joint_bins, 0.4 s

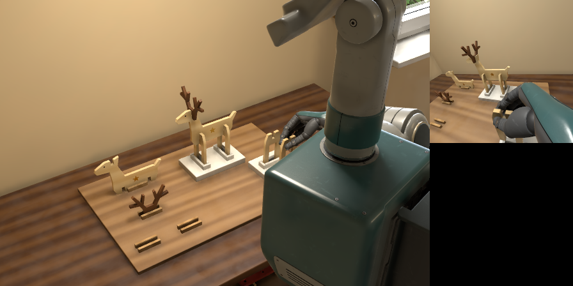R joints -18 48 28 82 107 -58 -13, 444 -448 153, 23 72 -65, 97 -24 8, 2, tips 16 43 124, 22 60 126, 4 60 126, -12 70 122, -28 72 109. Torso joints 796. Base. Camera -248 600 1035, 55 -60 -58, -74 -67 -1

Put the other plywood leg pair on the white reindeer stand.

130 128 129 121 130 124 122 2 128 128 128 128 128 128 128 128 128 128 128 128 128 128 128 128 128 128 128
